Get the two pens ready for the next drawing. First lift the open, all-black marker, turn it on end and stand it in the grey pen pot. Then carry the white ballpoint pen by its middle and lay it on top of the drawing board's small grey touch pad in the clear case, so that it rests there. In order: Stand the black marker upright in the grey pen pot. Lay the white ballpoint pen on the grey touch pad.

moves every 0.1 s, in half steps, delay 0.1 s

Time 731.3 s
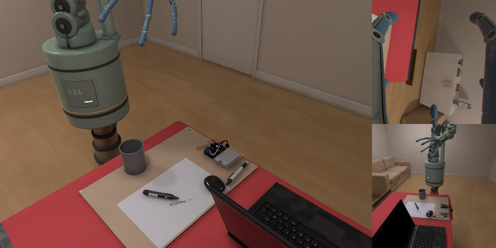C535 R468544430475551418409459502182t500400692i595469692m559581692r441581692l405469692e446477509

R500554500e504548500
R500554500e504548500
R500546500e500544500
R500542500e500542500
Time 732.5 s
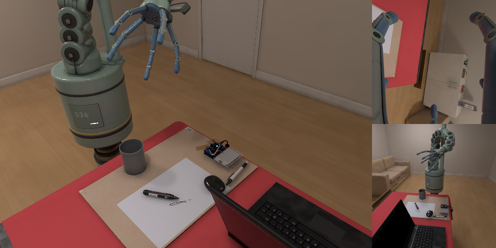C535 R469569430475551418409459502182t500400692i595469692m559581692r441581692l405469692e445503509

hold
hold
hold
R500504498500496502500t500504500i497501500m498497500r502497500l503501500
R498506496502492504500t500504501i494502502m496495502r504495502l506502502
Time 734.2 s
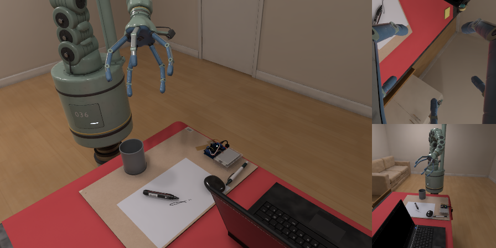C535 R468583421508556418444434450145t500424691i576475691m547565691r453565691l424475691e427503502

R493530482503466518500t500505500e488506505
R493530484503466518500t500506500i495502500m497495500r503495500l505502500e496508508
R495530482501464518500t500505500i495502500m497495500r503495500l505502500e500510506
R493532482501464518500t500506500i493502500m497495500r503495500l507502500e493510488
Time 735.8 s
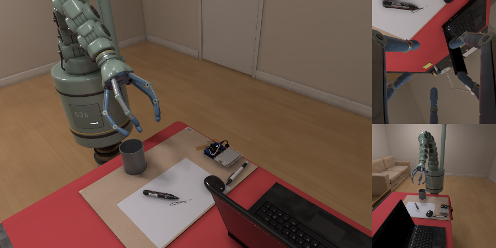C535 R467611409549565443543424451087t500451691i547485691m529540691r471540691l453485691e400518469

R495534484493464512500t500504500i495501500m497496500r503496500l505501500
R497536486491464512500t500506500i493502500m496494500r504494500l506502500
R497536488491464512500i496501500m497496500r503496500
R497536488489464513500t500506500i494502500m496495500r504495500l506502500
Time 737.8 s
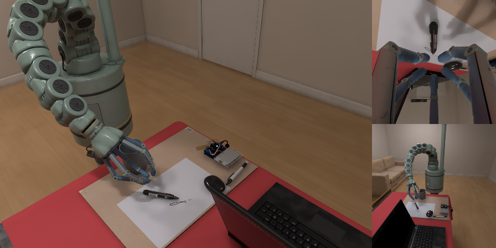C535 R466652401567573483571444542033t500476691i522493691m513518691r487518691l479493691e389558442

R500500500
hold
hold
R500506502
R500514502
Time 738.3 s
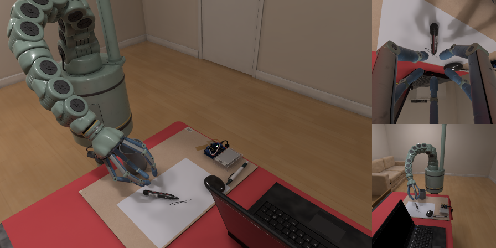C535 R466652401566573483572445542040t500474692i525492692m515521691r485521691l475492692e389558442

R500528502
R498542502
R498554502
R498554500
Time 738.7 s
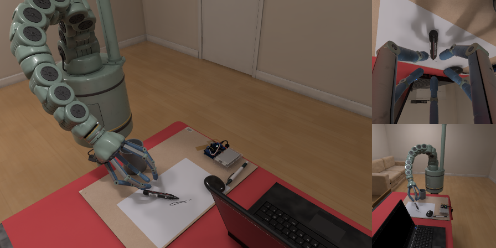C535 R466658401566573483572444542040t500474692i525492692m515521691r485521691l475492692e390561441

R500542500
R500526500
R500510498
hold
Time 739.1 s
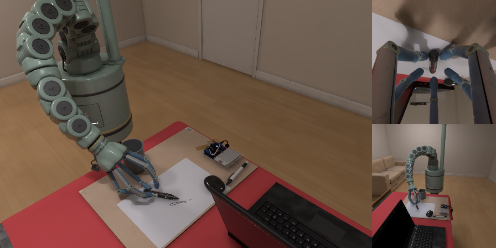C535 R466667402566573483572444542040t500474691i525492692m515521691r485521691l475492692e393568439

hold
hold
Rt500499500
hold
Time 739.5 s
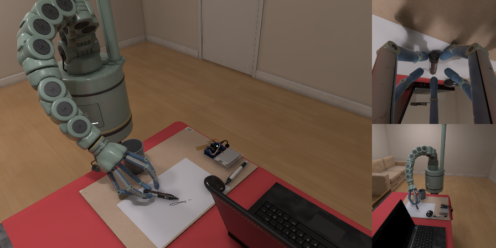C535 R466667401566573483572445542039t500475691i525492692m515521691r485521691l475492692e393568439

Rt500501499i497501499m499498499r501498499l503501499
R500498500t500506499i491503498m495493498r505493498l509503498
Rt500507498i490503497m494492497r506492497l510503497e498492494
R500500500t500507498i491503497m495493498r505493498l508503497
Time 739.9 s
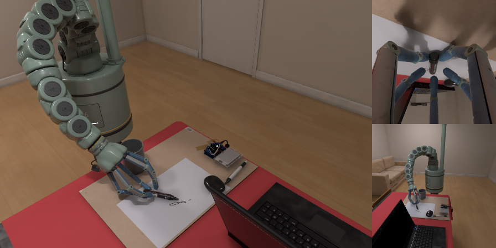C535 R466667401566573483572445542028t500477691i520493691m511515689r489515689l483494690e393567438

R500504502500500500500
R502504502t500507498i491503497m498497499r502497499l504501499
hold
Rt500507498
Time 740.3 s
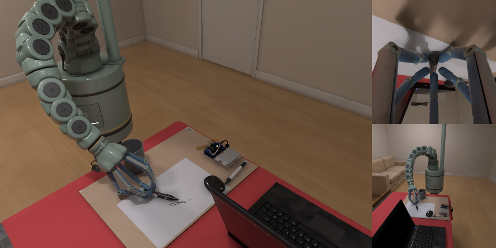C535 R466667401566573483572445542020t500478690i519494690m508511688r492511688l488496688e393567438

Rm499499500r501499500
hold
Rt500507498
R500494500e500492492
R500486500e497484490
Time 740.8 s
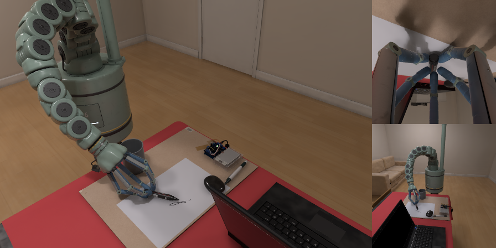C535 R466667401566573482572445542019t500478691i519494690m507510688r493510688l489496688e393567438

R500472502
R500456502
R498436502
R496426504
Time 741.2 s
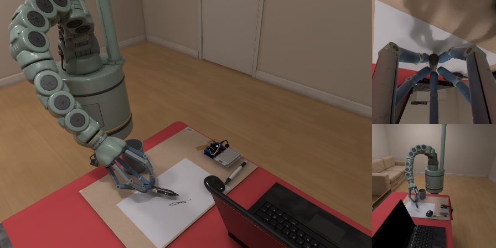C535 R466660401566573482572445542019t500478691i519494690m507510688r493510688l489496688e392562437

R495422510
R493422510
R493436512
R495450510
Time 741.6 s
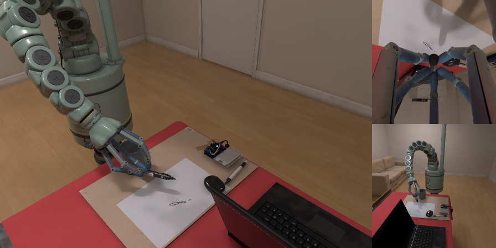C535 R465644404566573482572445542019t500478691i519494690m507510688r493510688l489496688e389547440

R494466506
R496480504
R498490502
R500496500
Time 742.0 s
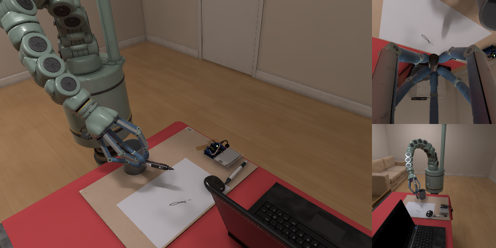C535 R464638405566573483572445542019t500478691i519494690m507510688r493510688l489496688e387540443

hold
hold
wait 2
Re490508503
Re486514505
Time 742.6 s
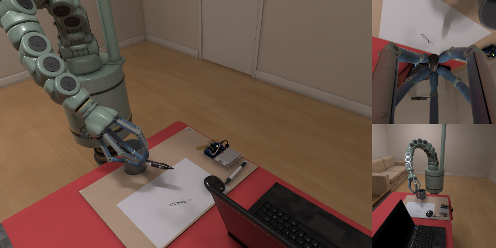C535 R464637405566573483572445542019t500478691i519494690m507510688r493510688l489496688e387541443

Re484514507
Re486514507
Re488514507
R500498502498500500500
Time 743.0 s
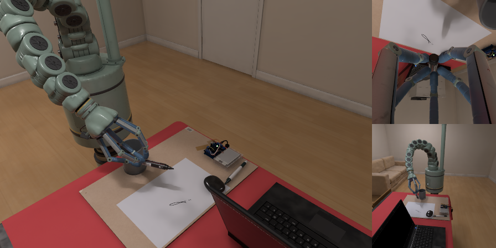C535 R464637405566573483572445542019t500478691i519494690m507510688r493510688l489496688e384543445

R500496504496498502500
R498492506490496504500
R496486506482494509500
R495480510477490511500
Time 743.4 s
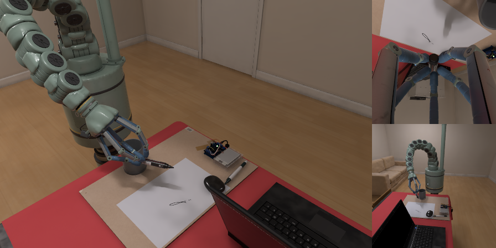C535 R464636405565573481572448545019t500478691i519494690m507510688r493510688l489496688e384542446

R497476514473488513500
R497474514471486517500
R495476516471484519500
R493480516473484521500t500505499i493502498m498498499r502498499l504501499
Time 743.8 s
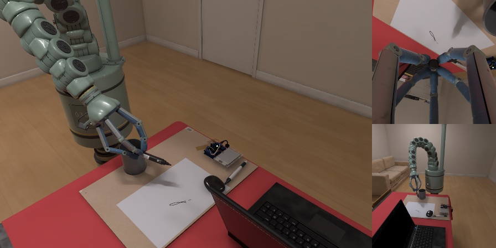C535 R462631408558576471572468561015t500484689i513496688m507510688r493510688l488496688e387532452

R493480516473484521500i496501500
R495482518473484523500t500495503i507498504m504505504r496505504l493498504
R497488510483490517500t500498503i504499504m503504504r497504504l496499504
Ri502499503m501502503r499502503l498499503
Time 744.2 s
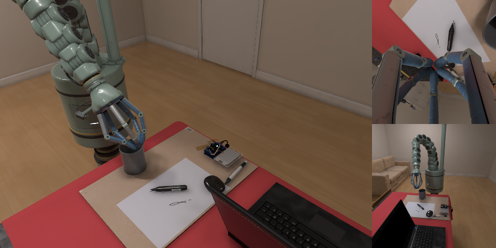C535 R460627411550577462568492573018t500484690i513496690m508512690r492512690l487496690e395524459

Rt500504501i497501501m498498501r502498501l503501501
Rt500504500i496501500m498497500r502497500l504501500
Rt500505500i495502500m497496500r503496500l505501500
Rt500505500i495502500m497496500r503496500l505502500
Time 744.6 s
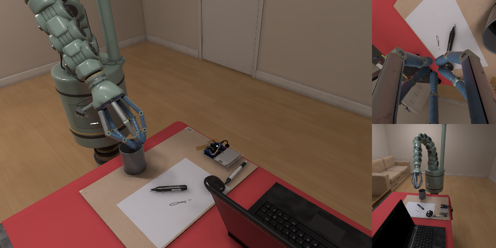C535 R460627411549578461568494573013t500488691i511497691m508510691r492510691l489496691e396524460

Rt500505500i495501500m497496500r503496500l505502500
Rt500505500i495502500m497496500r503496500l505502500
Rt500506500i494502500m497495500r503496500l506502500
R502502498t500495499i505498499m503503499r497504499l495498499
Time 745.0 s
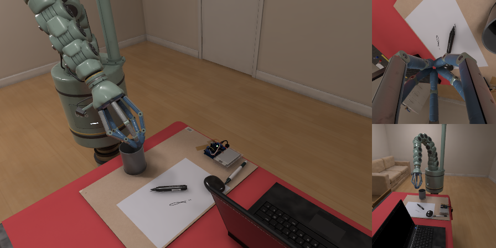C535 R460627411549578461568494573006t500491692i508498692m506508692r495507692l492497692e396524459

R508504496504500498500t500492499i508497499m504506499r496506499l492497499
R516512493508498494500t500499499i502499499m501501499r499501499l498499499
R523520489511498487500t500497500i504499500m502503500r498503500l496499500
R529530485517498485500t500496500i504499500m502503500r498503500l496499500
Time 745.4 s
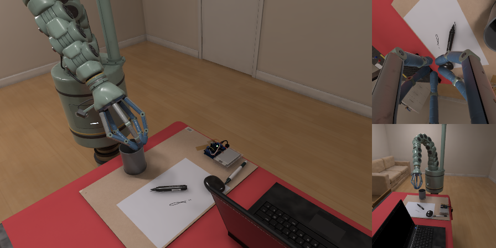C535 R462628410551578464567491574016t500486692i513496692m508511692r492511691l487496692e395526457

R533538482523498483500t500491500i508497500m505507500r495507500l492497500
R533544482529496483500t500498500i503499500m502502500r498502500l498499500
R527548483531496484500t500495500i505498500m503505500r497505500l495498500
R523554483531496486500
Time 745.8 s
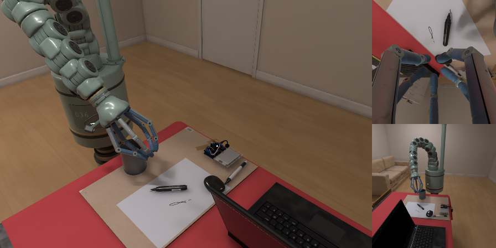C535 R470637407562576481562467571026t500481692i518494692m511516692r489516691l482494692e391543445

R521558487532498490500t500493500i506498500m504505500r496505500l493498500e542566466
R519554487528498493500e556548463
R517546489522498497500e560540467
R512536493514498499500e543530478
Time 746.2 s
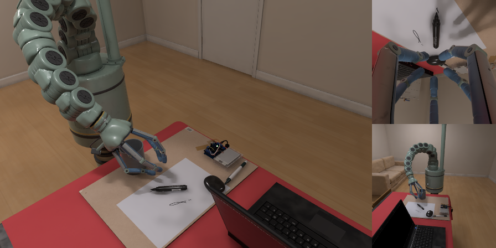C535 R474647406567574497558450564038t500474692i524492692m515520692r485520691l476492692e398553439

R508524498506500500500e523518483
R500516498
hold
hold
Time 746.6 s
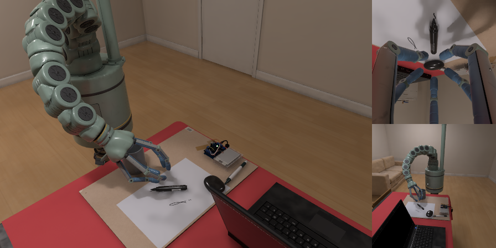C535 R476653405568573503557445561040t500474692i525492692m515521692r485521691l475492692e404558436

R500500500
hold
hold
R500506500
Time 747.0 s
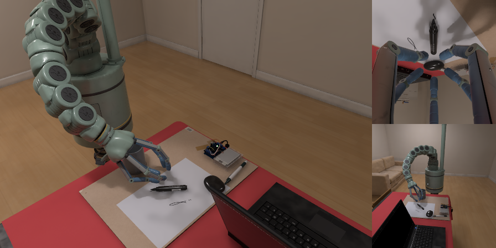C535 R476653405568573503557445561040t500474692i525492692m515521692r485521691l475492692e404558436

R502514500
R504526500e511516487
R504538500e513524485
R500550500e515534487
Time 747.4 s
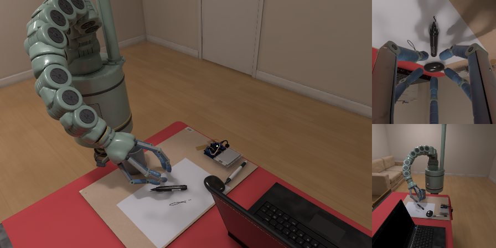C535 R476656405568573503557445561040t500474692i525492692m515521692r485521691l475492692e406561434

R500552498e515538489
R500540500e511528489
R500526502500500500500
R500508500
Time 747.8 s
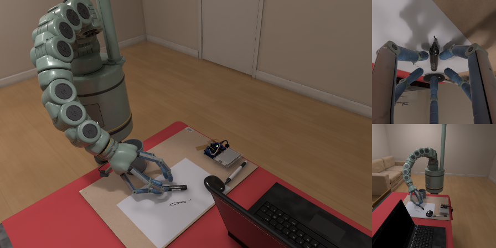C535 R476666405568573503557445561040t500474692i525492692m515521692r485521691l475492692e408567432

hold
R500500500
hold
hold
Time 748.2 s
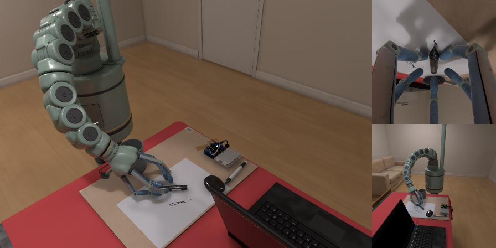C535 R476667405568573503557445561040t500474692i525492692m515521692r485521691l475492692e409568432

hold
Rt500503499i496501499m498497499r502497499l504501499
Rt500508498i490503497m494492497r506492497l510503497
R500502500t500501500i499500500m500499500r500499500l501500500
Rt500503499i495502498m498497499r502497499l504501499
R500504500t500507498i490503497m496494498r504494498l507502498
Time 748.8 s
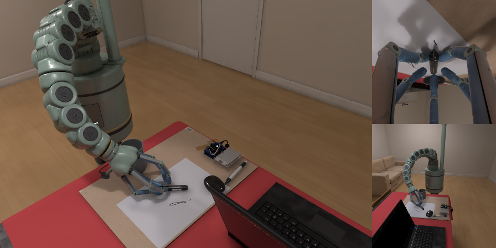C535 R476667405568573503557445561029t500477691i521493691m512516690r488516690l481494690e409568432

Rt500508497i489504496l509503497
Rt500509498i489503497m496494498r504494498l507502498
R500502500
R500498500
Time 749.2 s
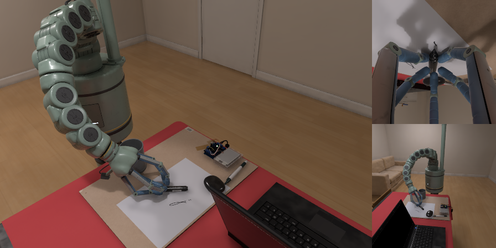C535 R476667405568573503557445561020t500478691i519494690m508510688r492510688l488496688e409568432

R500492502t500508497
R500478502
R500464500
R498446500
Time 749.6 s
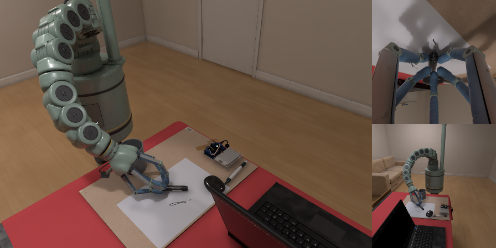C535 R476664406568573503557445561018t500477691i518494690m507509688r493509687l489497688e407565433

R494432504
R494422506
R493420510
R488428509
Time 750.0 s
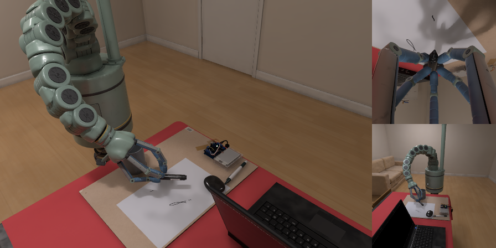C535 R475650407568573502557445561018t500477691i517494690m507509688r493509687l489497688e402552435

R489442511
R492458508
R494472504
R496486502
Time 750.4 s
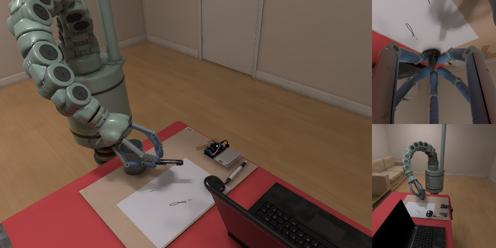C535 R473638409568573502557445561018t500477691i517494690m507509688r493509687l489497688e398544437

hold
hold
R500500500
hold
hold
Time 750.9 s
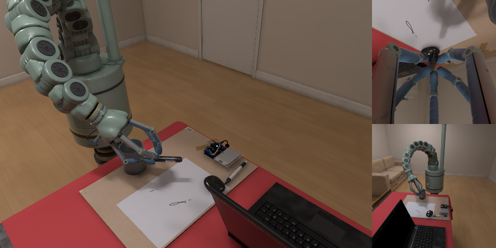C535 R473637409568573503557445561018t500477691i517494690m507509688r493509687l489497688e398543437

R498498500496498500500
R498494502492496502500
R496490506484496503500
R494486508478494503500
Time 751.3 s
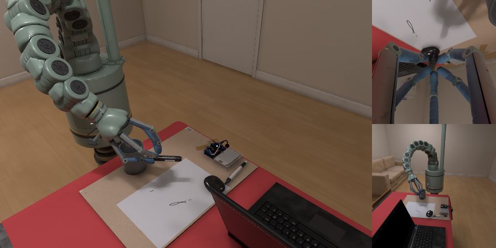C535 R473637409567574501556448564018t500477691i517494690m507509688r493509687l489497688e397542438

R493482514472490505500
R491482510468490510500
R491484516467488512500
R489482515467488514500
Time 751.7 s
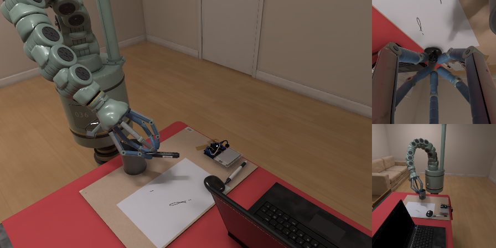C535 R471633411563576487553469579018t500477691i517495690m507509688r493509687l489497688e393535446

R489486517469488516500
R489484517471488517500
R489486515473486519500
R489488515473486521500
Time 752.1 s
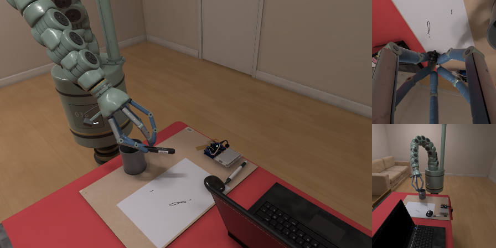C535 R468630414555580475548494588018t500477691i517495690m507509688r493509687l489497688e396528453

R489486515473486521500
R489488517475484523500
R489490519477484525500
R489488515477484527500
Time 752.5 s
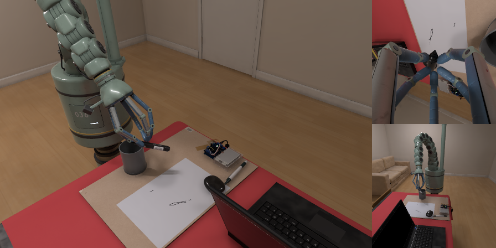C535 R465628416545582466537518591018t500477691i517495690m507509688r493509687l489497688e405520462

R489490515481484527500
R487494517483484529500
R487492517486484531500
R487490517486482531500
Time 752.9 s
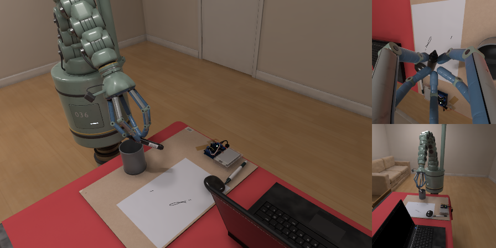C535 R461626419533585459520536591018t500477691i516495690m507509688r493509687l489497688e417515473

R489490515488482531500
R487492517490482531500
R487492517492480532500
R485494517496480532500
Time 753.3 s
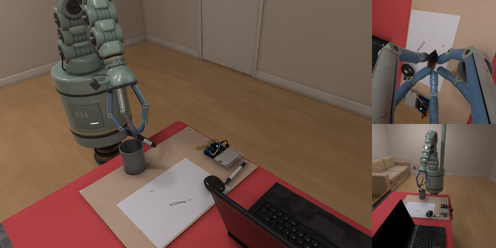C535 R457624422520587456499545589018t500477691i516495690m507509688r493509687l489497688e428512484

R485494517498480532500
R483498517500478532500
R485496517502478530500
R485498517504478530500
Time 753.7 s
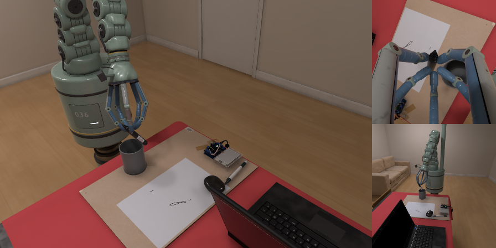C535 R454623425509590457477544587018t500477691i516495690m507509688r493509687l489497688e433512489

R485498517505476528500
R483500517507476528500
R485500515507478524500e504496494
R485504515509482522500e499496488
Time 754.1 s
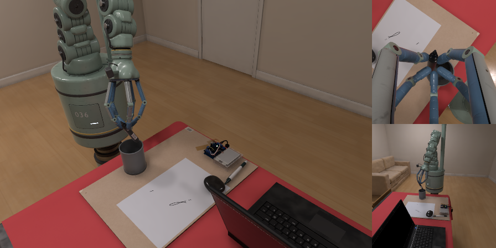C535 R449623430496592461453533582018t500477691i516495690m507509688r493509687l489497688e436511491

R488504509507488514500e495498486
R492502506504492508500e496498490
R498500504502496504500e496498494
hold
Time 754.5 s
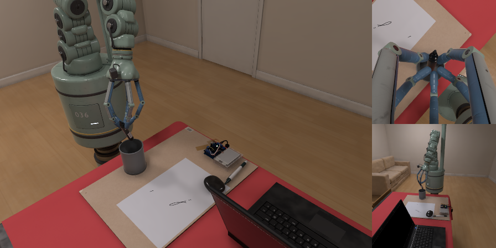C535 R447624432492593464445526579018t500477691i516495690m507509688r493509687l489497688e435511489

hold
hold
hold
R500504500
R498512500
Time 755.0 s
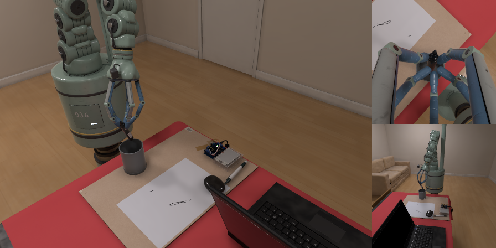C535 R447624432492593464445526580018t500477691i516495690m507509688r493509687l489497688e435511489

R498526500
R498538500
R498552500
R498560500
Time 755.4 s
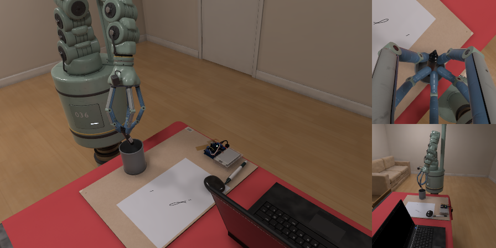C535 R447632431492593464445526580018t500476691i516495690m507509688r493509687l489497688e439516487

R498564502
R498558502
R500540500
R500524500
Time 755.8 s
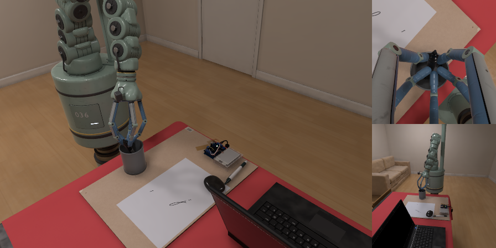C535 R446643431491593464445526580018t500476691i516495690m507509688r493509687l489497688e445524484

R500510500t500507498i497501499m502502501r498503501l497499501
Rt500502499i503499500m505507503r495507503l491497503
Rt500499500i507498502m507510504r493510504l488496504
Ri507498502m506508503
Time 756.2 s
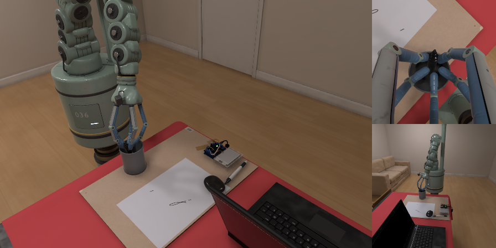C535 R447645431492593464445526580029t500476691i520493691m511515690r489516690l481494691e445525483

hold
Rt500498500i504499500m502503500r498503500l497499500
Ri502499500l497499500
Rm501502500
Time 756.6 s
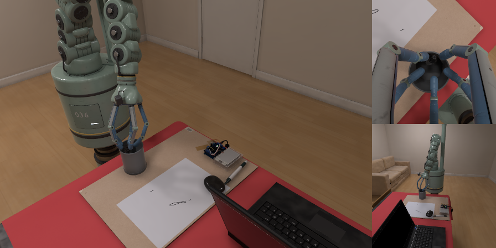C535 R447645431492593464445526580039t500474692i526492692m515521691r485521691l476492692e445525483

hold
hold
R500498500
R500496500
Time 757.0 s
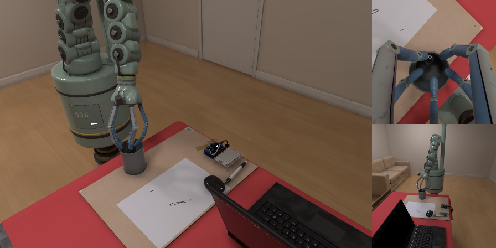C535 R447645431492593464445526580040t500473692i526492692m515521692r485521691l475492692e445525483

hold
hold
hold
hold
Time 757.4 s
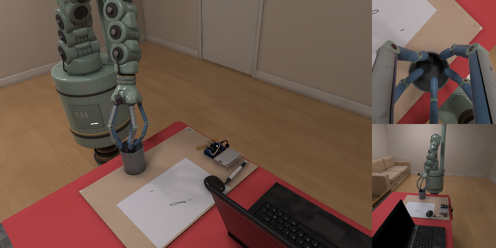C535 R447644431492593464445526580040t500473692i526492692m515521692r485521691l475492692e445525483

hold
R502498500
R502492500
R504482500
